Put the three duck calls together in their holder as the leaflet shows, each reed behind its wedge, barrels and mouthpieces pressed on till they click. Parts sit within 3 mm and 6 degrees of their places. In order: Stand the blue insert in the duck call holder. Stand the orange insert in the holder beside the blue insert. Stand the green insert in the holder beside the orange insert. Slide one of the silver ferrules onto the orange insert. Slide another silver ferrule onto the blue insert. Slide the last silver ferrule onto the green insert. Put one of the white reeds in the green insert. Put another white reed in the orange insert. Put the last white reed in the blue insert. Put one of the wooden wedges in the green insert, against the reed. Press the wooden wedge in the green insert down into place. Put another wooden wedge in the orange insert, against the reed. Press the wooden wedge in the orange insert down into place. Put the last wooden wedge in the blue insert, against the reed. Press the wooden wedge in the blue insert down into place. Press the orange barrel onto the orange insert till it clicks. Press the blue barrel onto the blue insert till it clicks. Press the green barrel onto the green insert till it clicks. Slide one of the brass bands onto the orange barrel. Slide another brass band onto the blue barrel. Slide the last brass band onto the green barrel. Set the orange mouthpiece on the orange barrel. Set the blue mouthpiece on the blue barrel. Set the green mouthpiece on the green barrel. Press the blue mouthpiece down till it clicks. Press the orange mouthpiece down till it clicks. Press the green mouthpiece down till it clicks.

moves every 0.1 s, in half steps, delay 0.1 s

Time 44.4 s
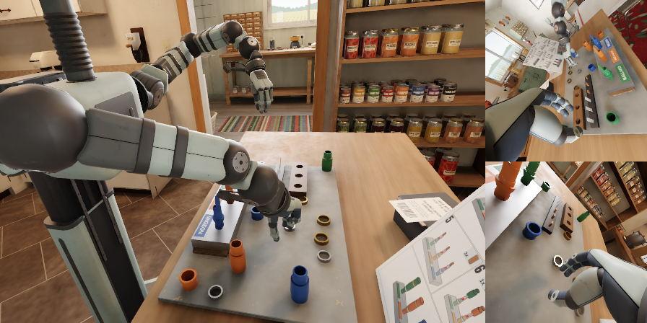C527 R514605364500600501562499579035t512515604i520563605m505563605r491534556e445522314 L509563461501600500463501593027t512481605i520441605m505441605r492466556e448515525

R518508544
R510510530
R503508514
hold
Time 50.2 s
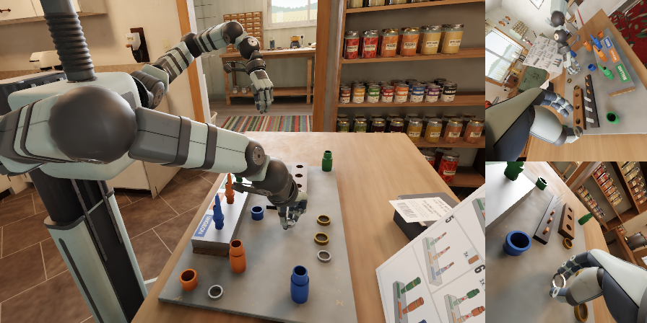C527 R519608375501600501562499579023t512520605i520556606m505555605r491534553e452525322 L509563461501600500463501593027t512481605i520441605m505441605r492466556e448515525

R480400506
R470402510
R458410519
R446422528
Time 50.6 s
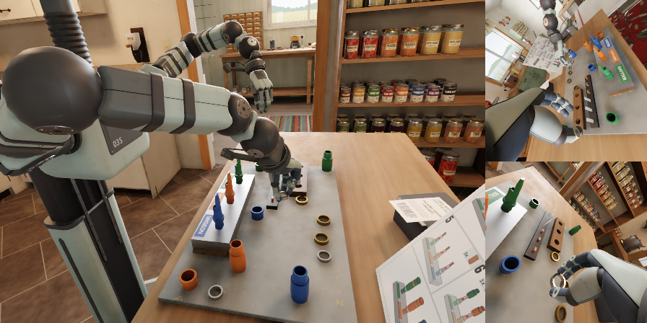C527 R514588377501600501562498579023t512520605i520556606m505555605r491534553e447514320 L509563461501600500463501593027t512481605i520441605m505441605r492466556e448515526

R431444537
R419466542
R411486547
R414498546498500499500e487486499
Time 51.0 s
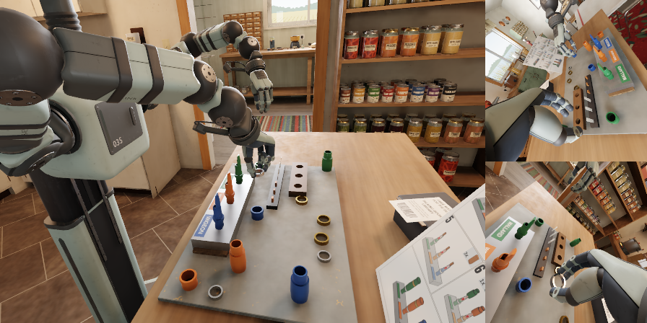C527 R500578386501600502562498579023t512520605i520556606m505555605r491534553e439505318 L509563461501600500463501593027t512481605i520441605m505441605r492466556e448515525

R423506542
R438510533
R453514523t501506499i499497499r500501499
R467518515
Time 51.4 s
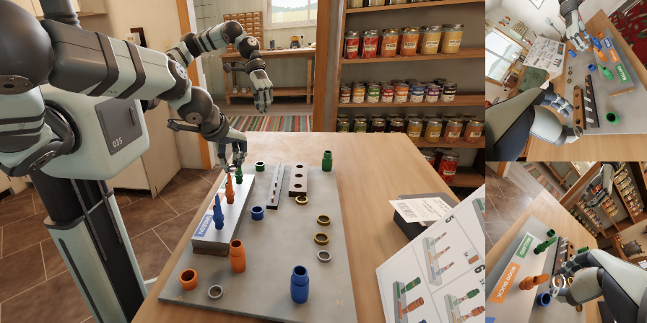C527 R485579394501600501562498579023t512520605i520556606m505555605r491534553e437502319 L509563461501600500463501593027t512481605i520441605m505441605r492466556e448515525

R481512507
hold
hold
hold
R500500500502500504500
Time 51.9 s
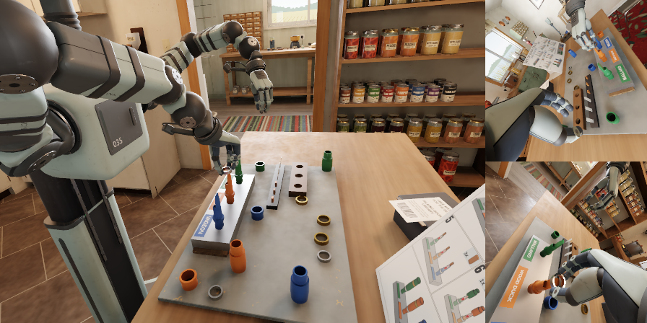C527 R482581396501600501562498579023t513520605i520556606m505555605r491535552e438502319 L509563461501600500463501593027t512481605i520441605m505441605r492466556e448515525

R502502501506500506500
R502504501504500505500
R501506498
R498516499
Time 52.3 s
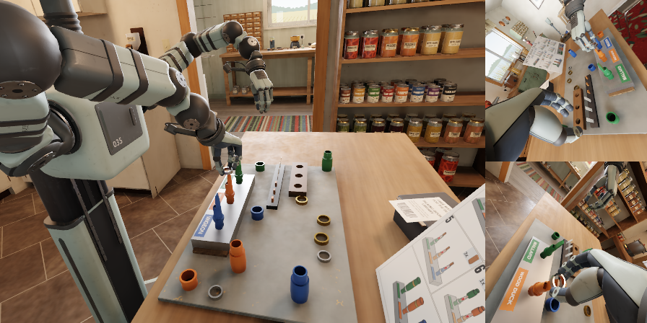C527 R483582396498600503562499579023t513520605i520556606m505555605r491535552e438503319 L509563461501600500463501593027t512481605i520441605m505441605r492466556e448515525

R497528498
R497538498
R498542499
R497538501
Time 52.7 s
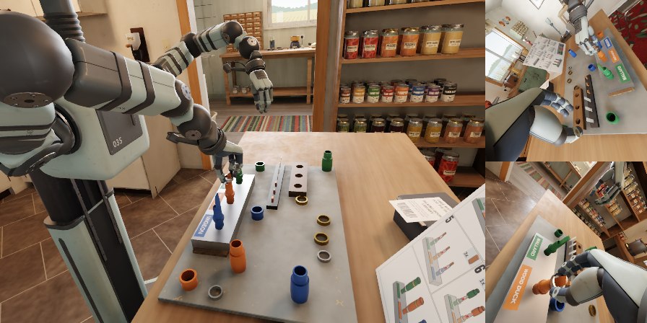C527 R483588396498600503562499579023t513520605i520556606m505555605r491535552e441506319 L509563461501600500463501593027t512481605i520441605m505441605r492466556e448515525

R497532498
R497522498
R497518498
R498512499
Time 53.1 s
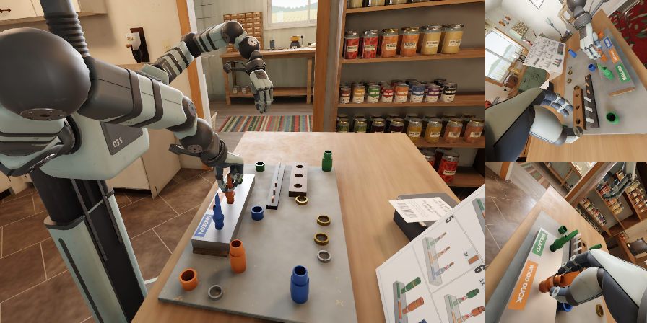C527 R483595396498600503562499578023t513520605i520556606m505555605r491535552e444510320 L509563461501600500463501593027t512481605i520441605m505441605r492466556e448515525

R498512499
R498510499
R497508501
Re504508498
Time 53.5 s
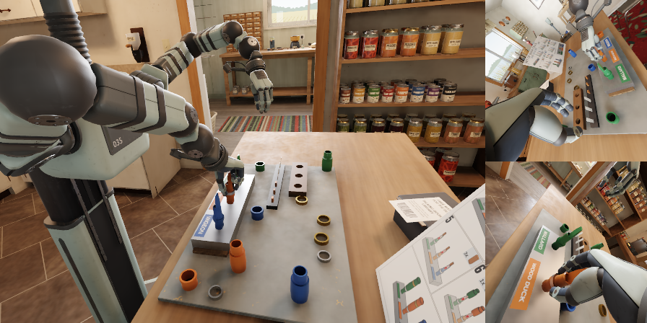C527 R483597396498600503562499578023t513520605i520556606m505555605r491535552e445512320 L509563461501600500463501593027t512481605i520441605m505441605r492466556e448515525

R497500498
hold
hold
Rt500504499i500498499
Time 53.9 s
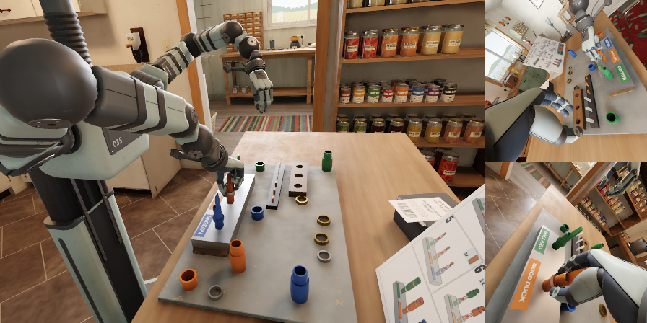C527 R483597396498600503562499578023t513520605i520556605m505555605r491535552e445512319 L509563461501600500463501593027t512481605i520441605m505441605r492466556e448515525

Rt500501500i500499500m500499500
Rt500499500i500501500m500501500
hold
Rt500499500i500501500m500501500
Rt500499500i500501500m500502500
Rt500497500i500503500m500503500
Rt500495500i500507500m500507500r500500501
Rt500497500i500506500r500499502
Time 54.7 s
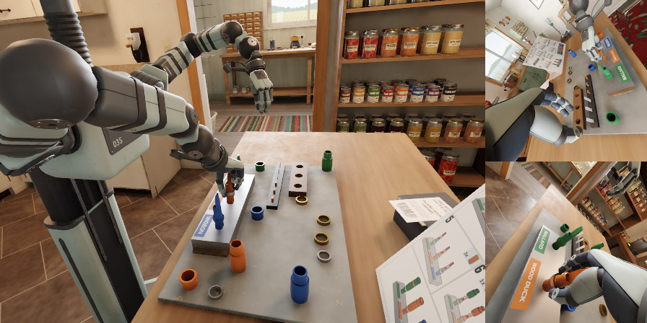C527 R483597396498600503562499578029t512517605i520559606m505558605r491535552e445512319 L509563461501600500463501593027t512481605i520441605m505441605r492466556e448515525

Rr500499503
Ri500501500m500501500
Rr500500502
Rt500501500
hold
R498494499
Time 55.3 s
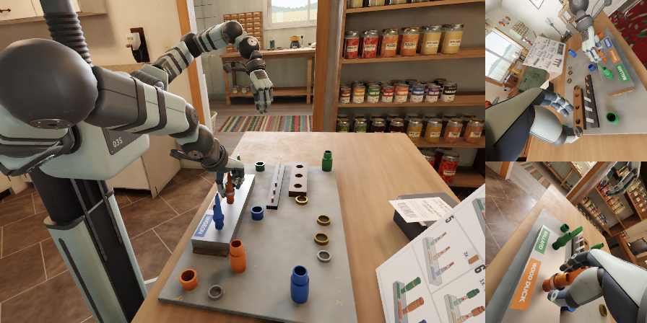C527 R483597396498600503562499578036t512515605i520563606m505563605r491534555e445512319 L509563461501600500463501593027t512481605i520441605m505441605r492466556e448515525

R498476499
R497454498
R497428498500498500500
R497410493500496500500
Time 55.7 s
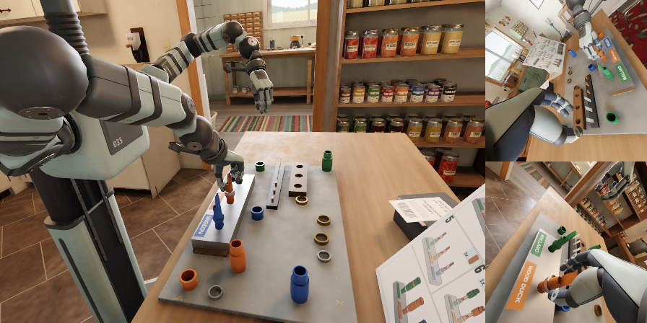C527 R483591396498600503562499579035t512515605i520563606m505563605r491534555e443509319 L509563461501600500463501593027t512481605i520441605m505441605r492466556e448515525

R496418465500494500500
R490440431500492500500e437494446
R488468404500490500500e434516432
R490488393500490500500
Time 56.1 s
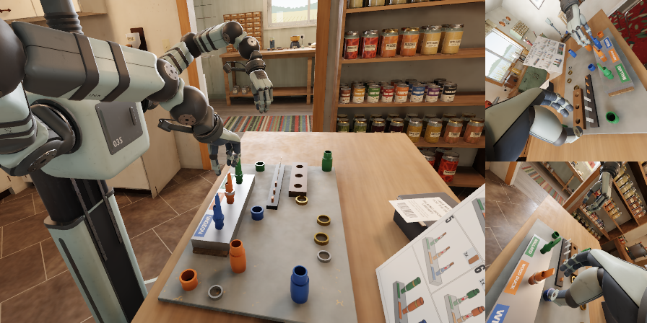C527 R482576387498600503558499582035t512516605i520563606m505563605r491534555e432503313 L509563461501600500463501593027t512481605i520441605m505441605r492466556e448515525

R489498391500490500500
R488500392500490500500
R489500395498490499500
R489500395498490499500
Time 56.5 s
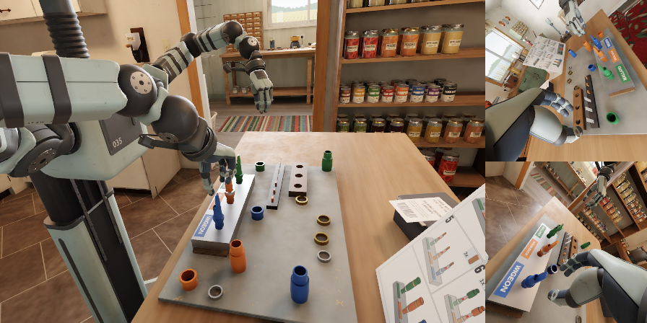C527 R480576364498600503552498586035t512516605i520563606m505563605r491534555e418508301 L509563460501600500463501593027t512481605i520441605m505441605r492466556e448515525

R489500395500490500500
R488506397500490500500
R491532410500490500500e480528483
R492562428498490499500e497534486
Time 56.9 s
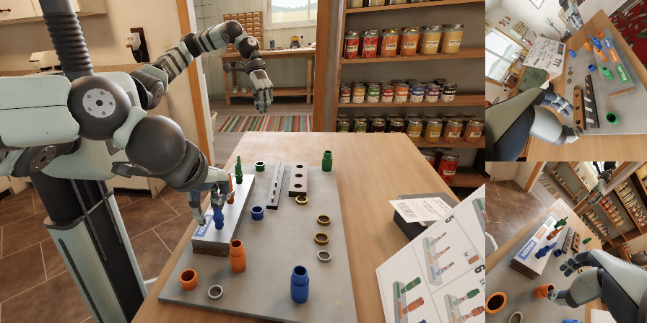C527 R478577343499600503545498589035t512516605i520563606m505563605r491534555e407514294 L509563460501600500463501593027t512481605i520441605m505441605r492466556e448515525

R495586450498490499500
R497594470498492499500
R497590486
R497578493500498500500
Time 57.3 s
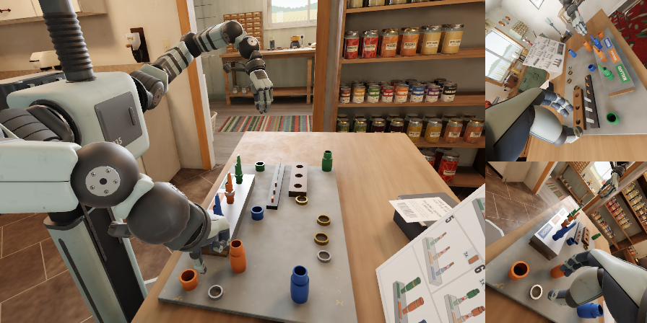C527 R477595333499600502540498592035t512516605i520563606m505563605r491534555e407520292 L509563460501600500463501593027t512481605i520441605m505441605r492466556e448515525

R497558498
R498542499
R499522502498500499500
hold
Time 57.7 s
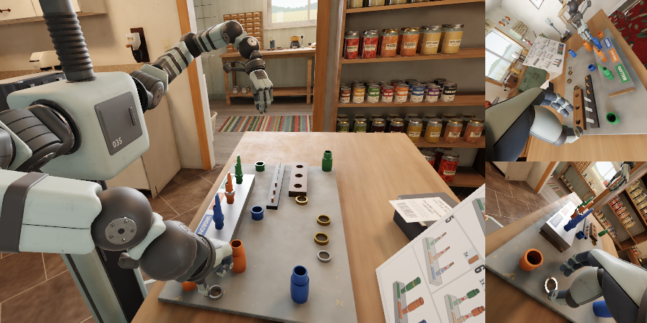C527 R477607332499600502539498592035t512516605i520563606m505563605r491534555e411525292 L509563460501600500463501593027t512481605i520441605m505441605r492466556e448515525

R497498501
hold
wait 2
R499498502
hold
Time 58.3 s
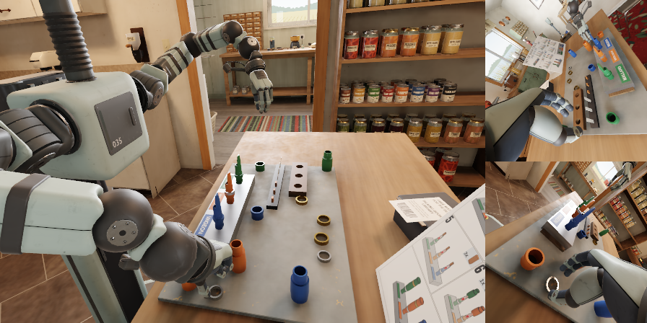C527 R477607333499600502539499592035t512516605i520563606m505563605r491534555e411525292 L509563460501600500463501593027t512481605i520441605m505441605r492466556e448515525

hold
hold
R498514499
R498526499499500497500
R498528499
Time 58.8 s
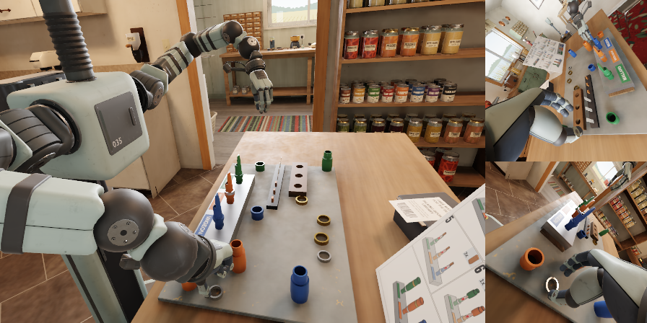C527 R477608333499600502539499592035t512516605i520563606m505563605r491534555e412525292 L509563460501600500463501593027t512481605i520441605m505441605r492466556e448515525

R498522499
R498512499
hold
hold
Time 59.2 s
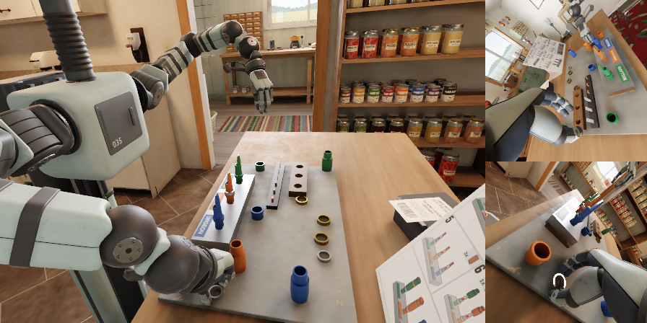C527 R477613332500600501539499592035t512515605i520563606m505563605r491534555e413527292 L509563460501600500463501593027t512481605i520441605m505441605r492466556e448515525

Rt500500499
Rt501500499
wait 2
Rt500501500i500497500m500498500
Rt500505500i500494500m500495500
Rt500508501
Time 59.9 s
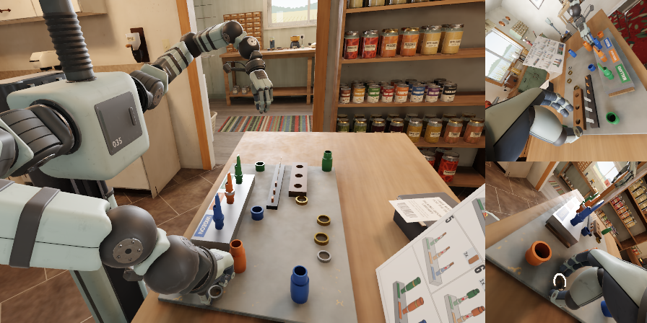C527 R477613332500600501539499592034t513516604i520562606m505563605r491534555e413527292 L509563460501600500463501593027t512481605i520441605m505441605r492466556e448515525

Rt500509501i500494500m500495500
Rt500504500i500494500m500495500
Rt500504499i500497500m500497500
Rt500505498i500498499m500499499r500500499
